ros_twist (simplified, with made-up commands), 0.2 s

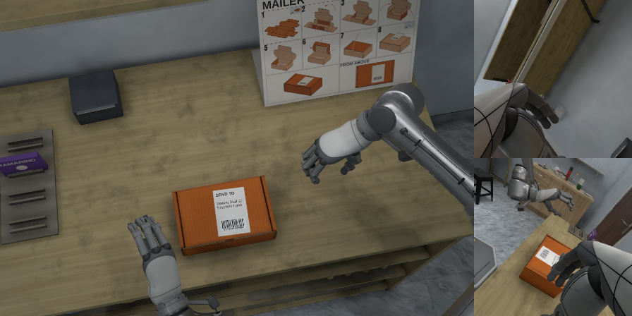R 560 -355 209, -10 3 -99, 2 100 3, 50, tips 13 18 134, 25 84 136, 7 84 135, -12 84 131. L 513 60 197, 86 36 -36, -42 10 -90, 49, tips 13 -18 134, 25 -83 136, 7 -84 135, -11 -84 131. Base. Camera 162 -68 1298, 40 -8 -91, -20 -98 0

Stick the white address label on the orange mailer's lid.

finished: true
